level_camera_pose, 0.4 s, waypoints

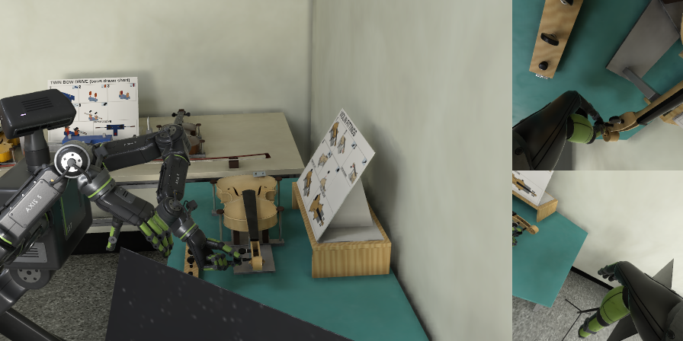R -249 603 1082, 0 100 0, 100 0 -7, 96, tips 15 -12 123, 21 106 124, 4 106 125, -13 107 122, -28 104 102. L -67 830 1409, 95 9 -29, 9 -100 0, 0, tips 15 -40 125, 16 -56 126, 7 -45 63, -10 -43 56, -22 -42 51. Base. Camera 931, -1 38 93, 100 2 0
R438651521500600500600500493096t500500500i500500500m500500500r500500500l500500500 L483707602595509471509400500000t500500500i500500500m500500500r500500500l500500500 B500500500

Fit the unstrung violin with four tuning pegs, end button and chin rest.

L486707603595509471510400500001t503486495i502514495
